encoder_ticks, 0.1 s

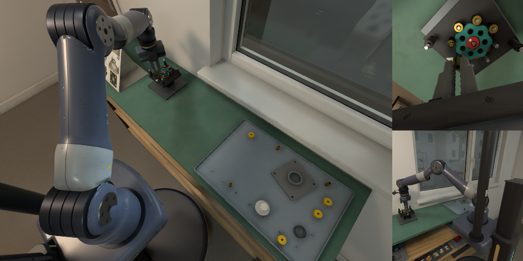R joints -40 62 48 0 71 -25, 531 396 127, 0 0 -100, 90 -43 0, 10. Torso joints 557. Base. Camera 207 -234 691, 32 40 -86, 70 -71 -7
1592,2751,2588,2047,2852,1768,10,557,0,0,2048

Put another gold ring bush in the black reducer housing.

1591,2760,2593,2047,2837,1769,0,557,0,0,2048
